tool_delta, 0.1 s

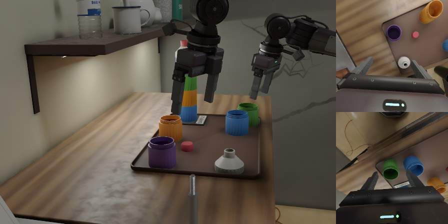R 279 276 1143, -18 98 13, -58 0 -81, 80. L 51 213 803, -14 98 12, 65 0 76, 110. Base. Camera 393, -1 28 96, 100 3 0

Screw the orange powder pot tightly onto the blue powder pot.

R504504499499490487500 L499500502501512500500 B500500500
